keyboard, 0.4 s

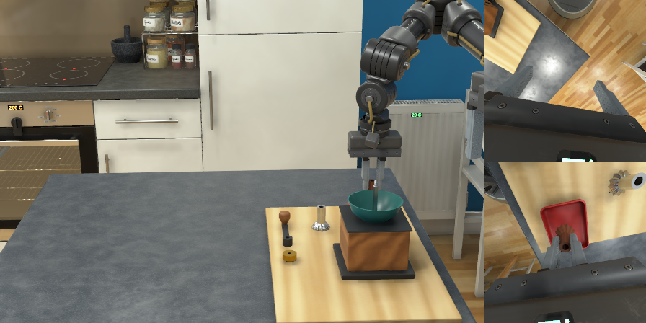R 279 626 1576, -1 100 0, -100 -1 0, 18. L 358 364 993, 0 100 0, 43 0 -90, 110. Camera 1623, -1 34 94, 100 2 0

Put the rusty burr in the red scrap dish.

R> f24 x18
